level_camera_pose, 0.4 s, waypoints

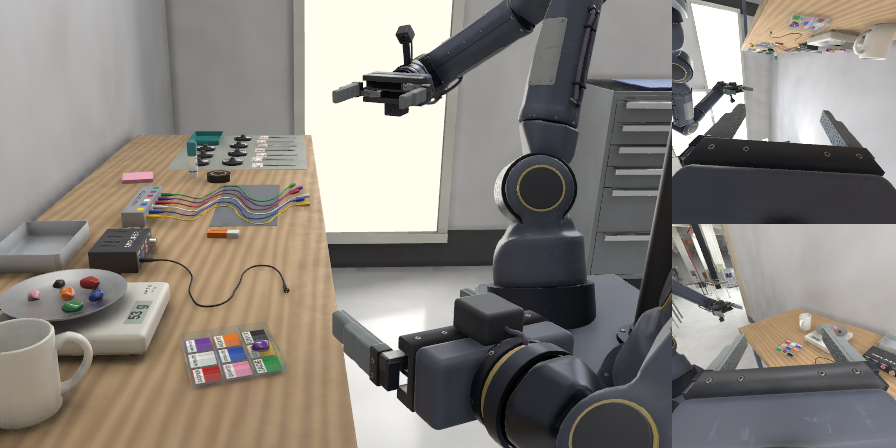R 58 139 1029, -52 7 -85, -86 1 52, 110. L 64 235 460, -42 8 91, -91 -2 -42, 109. Camera 435, 0 32 95, 100 -1 0
R514535507448507415414501552110 L516559365458508591409498458109

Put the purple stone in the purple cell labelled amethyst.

L511561374468524592406479473096
